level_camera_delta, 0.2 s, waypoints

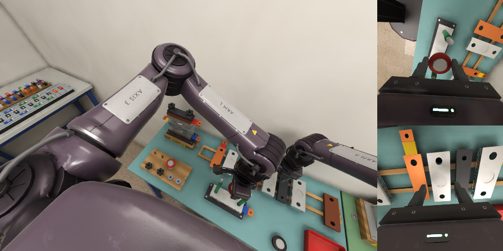R 419 693 251, 0 100 0, 88 0 -48, 65. L 174 575 160, 0 100 0, 27 0 96, 53. Base. Camera 779, 0 77 64, 100 0 0

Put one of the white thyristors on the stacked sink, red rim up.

R500500500 L498543501500500500490 B500500500
